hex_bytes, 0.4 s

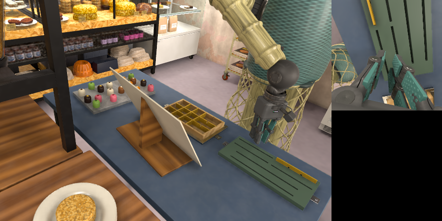R 374 510 681, 0 100 1, -97 0 -25, 18. Camera 586, 5 54 84, 100 -10 0

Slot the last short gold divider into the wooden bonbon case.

AFB61A7FF7FB810475D6D
